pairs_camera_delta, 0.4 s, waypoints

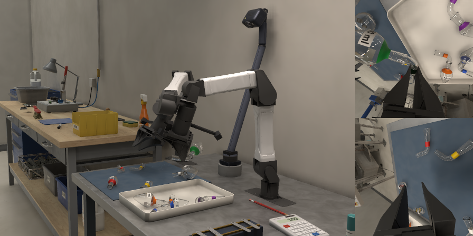R -170 119 1676, -55 82 -17, 57 51 64, 33. L 23 138 1392, -29 87 41, -13 38 -91, 12. Camera 1331, 1 -99 -14

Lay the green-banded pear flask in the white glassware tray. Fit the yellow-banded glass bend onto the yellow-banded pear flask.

R: position x=-5 y=+3 z=+69 rotation rx=+1.4 ry=+31.4 rz=-17.8 | L: position x=-10 y=+75 z=+12 rotation rx=-5.5 ry=+11.9 rz=+2.0 grip=-5
